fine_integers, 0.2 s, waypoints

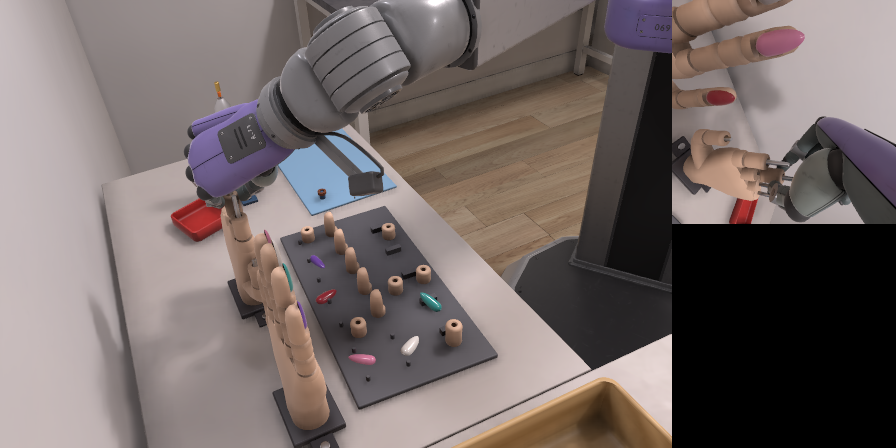R 767 -364 963, -37 -53 -76, 82 -58 0, 0, tips 16 35 121, 16 62 122, 7 33 70, -8 28 64, -17 31 56. Base. Camera 1126 35 1312, -64 -47 -61, -52 85 -11
76723,-36416,96251,23872,12329,-8752,0,1582,3451,12147,1615,6174,12218,698,3254,7002,-798,2847,6446,-1697,3122,5648,0,0,0

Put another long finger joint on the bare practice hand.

76687,-36393,95538,23923,12410,-8747,0,1488,3460,12146,1604,6305,12223,698,3154,7002,-895,2847,6447,-1644,3128,5719,-42,30,1
